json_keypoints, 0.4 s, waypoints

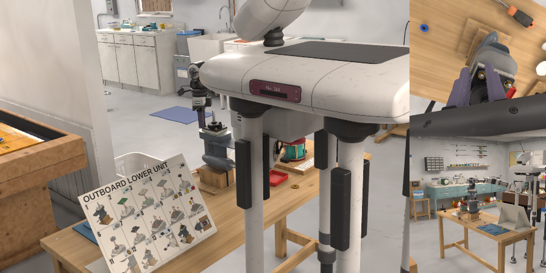R 786 -253 279, 1 0 -100, 63 -78 0, 22. Base. Camera -610 892 858, 73 -60 -33, -65 -75 -7
{"arm": {"points": [785.7, -252.9, 398.7, 773.2, -236.5, 278.6, 799.5, -269.4, 278.8]}, "base": [0.0, 0.0, 0.000]}

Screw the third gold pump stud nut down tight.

{"arm": {"points": [787.1, -247.1, 398.5, 774.3, -230.6, 278.4, 800.5, -263.6, 278.5]}, "base": [0.0, 0.1, 0.000]}
